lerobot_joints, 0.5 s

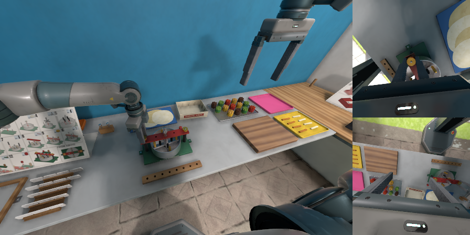R joints -6 129 23 108 -49 90 -152, 441 -428 418, 0 0 -100, 0 100 0, 128. L joints 98 21 -100 107 -85 81 156, 540 30 123, 0 0 -100, 94 -33 0, 29. Torso joints 700. Base. Camera 135 -25 596, 72 -21 -67, -28 -96 0
{"right_j1.pos": -5.9, "right_j2.pos": 129.2, "right_j3.pos": 23.0, "right_j4.pos": 107.5, "right_j5.pos": -48.5, "right_j6.pos": 90.3, "right_j7.pos": -152.0, "right_grip.pos": 100, "left_j1.pos": 98.4, "left_j2.pos": 20.7, "left_j3.pos": -100.1, "left_j4.pos": 107.3, "left_j5.pos": -84.6, "left_j6.pos": 80.9, "left_j7.pos": 156.3, "left_grip.pos": 23, "t1.pos": 700.2, "forward.pos": 0.0, "left.pos": 0.0, "turn_left.pos": 0.0}

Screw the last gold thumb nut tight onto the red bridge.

{"right_j1.pos": -5.9, "right_j2.pos": 129.2, "right_j3.pos": 23.0, "right_j4.pos": 107.5, "right_j5.pos": -48.5, "right_j6.pos": 90.3, "right_j7.pos": -152.0, "right_grip.pos": 100, "left_j1.pos": 97.6, "left_j2.pos": 20.8, "left_j3.pos": -98.9, "left_j4.pos": 107.3, "left_j5.pos": -85.2, "left_j6.pos": 82.1, "left_j7.pos": 129.1, "left_grip.pos": 0, "t1.pos": 700.2, "forward.pos": -0.1, "left.pos": -0.1, "turn_left.pos": 0.0}
